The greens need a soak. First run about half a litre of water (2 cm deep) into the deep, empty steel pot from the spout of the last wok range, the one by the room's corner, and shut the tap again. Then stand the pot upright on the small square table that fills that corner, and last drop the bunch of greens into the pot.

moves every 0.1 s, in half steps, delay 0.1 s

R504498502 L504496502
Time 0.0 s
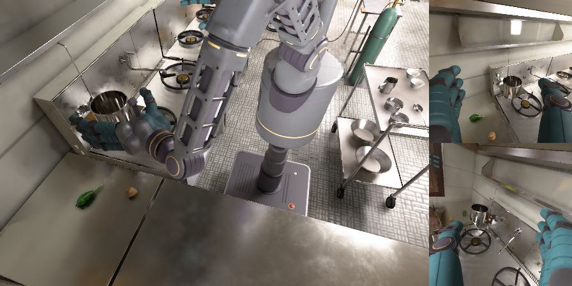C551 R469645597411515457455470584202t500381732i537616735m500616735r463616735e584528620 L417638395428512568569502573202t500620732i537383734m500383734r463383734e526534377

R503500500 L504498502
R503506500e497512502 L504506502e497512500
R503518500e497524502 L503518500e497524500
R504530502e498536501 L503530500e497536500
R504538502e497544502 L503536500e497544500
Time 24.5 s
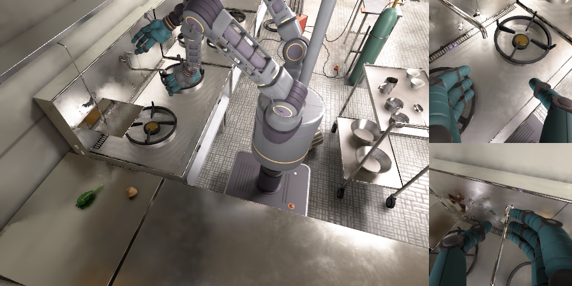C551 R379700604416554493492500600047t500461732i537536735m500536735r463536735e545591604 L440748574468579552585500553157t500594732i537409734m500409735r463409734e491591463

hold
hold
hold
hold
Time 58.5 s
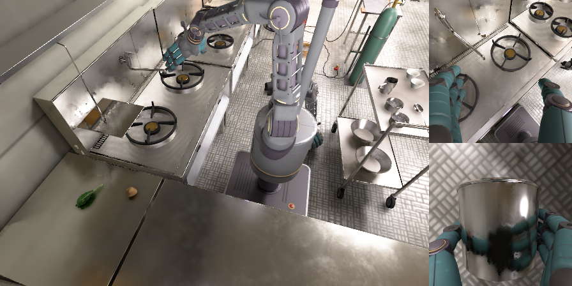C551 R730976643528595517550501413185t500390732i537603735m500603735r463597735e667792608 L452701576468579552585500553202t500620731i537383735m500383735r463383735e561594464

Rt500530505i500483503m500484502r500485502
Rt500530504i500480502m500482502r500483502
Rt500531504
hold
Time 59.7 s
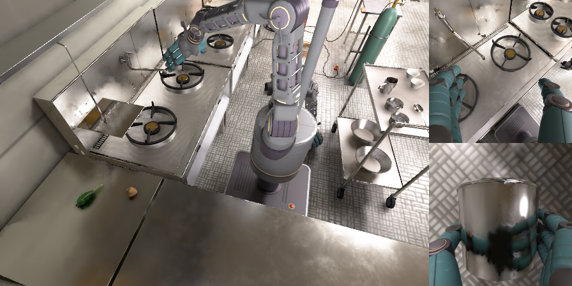C551 R730976643528595517550501413177t500393733i537600735m500598735r463595735e668791607 L452701576468579552585500553202t500620731i537383735m500383735r463383735e561594464

R495476496
R495456496e473460567
R496434498e472440583
R492420496e472428586
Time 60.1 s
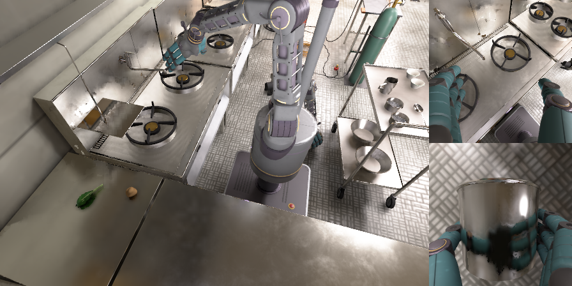C551 R729973643527595518550502413177t500393733i537600735m500598735r463595736e664788614 L452701576468579552585500553202t500620731i537383735m500383735r463383735e561594464

R491412494e475424581
R491420494e483432565
R492440496e492450543
R493464498e500470523
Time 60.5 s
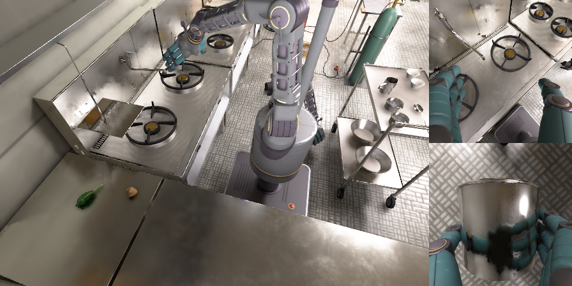C551 R728957642528594518550502413177t500393733i537600735m500598735r463595736e658774631 L452701576468579552585500553202t500620731i537383735m500383735r463383735e561594464

R498480497e504486509
Re508496501
R499494498
hold
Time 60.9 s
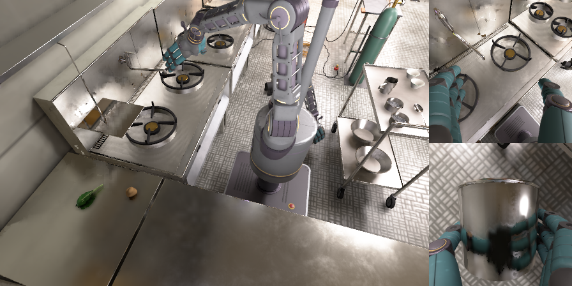C551 R728953641528595517550501413177t500393733i537600735m500598735r463595736e658770634 L452701576468579552585500553202t500620731i537383735m500383735r463383735e561594464

hold
hold
R500494500500500500500
R502496499
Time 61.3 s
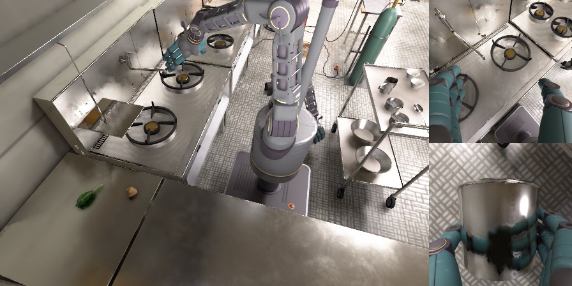C551 R728954641528595517550501413177t500393733i537600735m500598735r463595736e658770634 L452701576468579552585500553202t500620731i537383735m500383735r463383735e561594464

hold
hold
hold
R500492500
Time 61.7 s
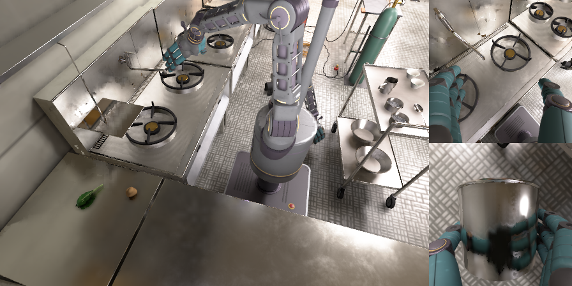C551 R728954641528595516550500413177t500393733i537600735m500598735r463595736e658770634 L452701576468579552585500553202t500620731i537383735m500383735r463383735e561594464

R498490501
R493476508502496499500r500487501
R485458514502492499500
R480434523504488499500
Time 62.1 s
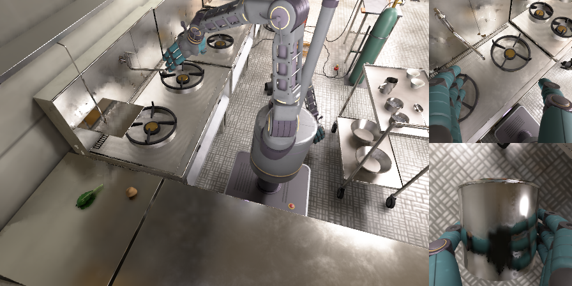C551 R727953642528594517551501414177t500393733i537600735m500598735r463594735e657769635 L452701576468579552585500553202t500620731i537383735m500383735r463383735e561594464

R474418529504484499500
R466404535504480499500e464430552
R463394540503478498500e464422552
R463388540503478498500
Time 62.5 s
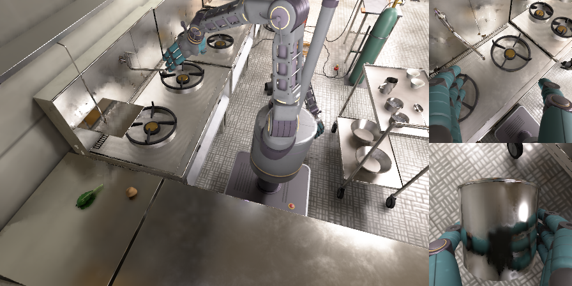C551 R722938648527593524560503420177t500393733i537600735m500598735r463594735e649759644 L452701576468579552585500553202t500620731i537383735m500383735r463383735e561594464

R461390541504478499500
R461392541504478499500
R464390542506478498500
R462390543506478498500
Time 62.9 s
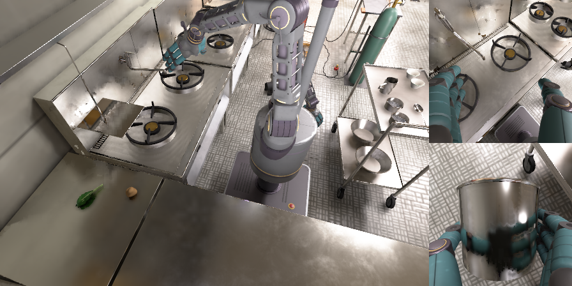C551 R713914657525592532573504432177t500393733i537600735m500598735r463594735e636738656 L452701576468579552585500553202t500620731i537383735m500383735r463383735e561594464

R464390542507478500500
R462390543506478501500e476414518
R464388542506476498500e478412514
R462388543506476498500e476412511
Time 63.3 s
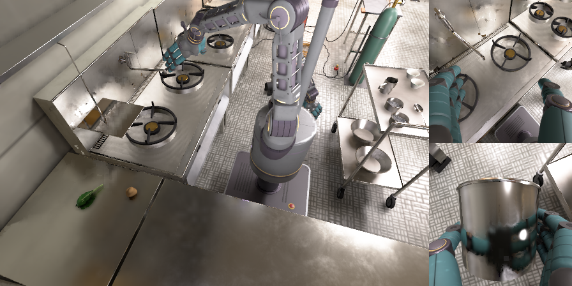C551 R707895665522590538582505443177t500393733i537600735m500598735r463594735e630725659 L452701576468579552585500553202t500620731i537383735m500383735r463383735e561594464

R464390542506478498500
R464390542507478500500
R465390543507476500500
R465388543507476500500
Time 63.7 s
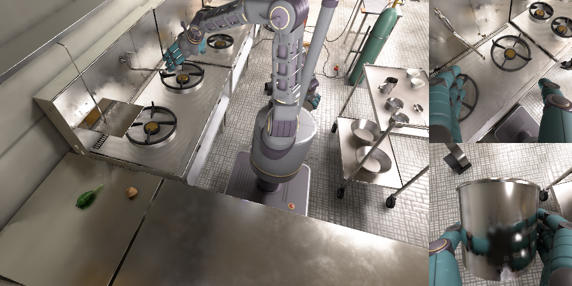C551 R699874674518588544590504456177t500393733i537600735m500598735r463594735e623707661 L452701576468579552585500553202t500620731i537383735m500383735r463383735e561594463

R465388543506476498500
R461390541507476500500
R458392541507476500500
R457392539507476500500
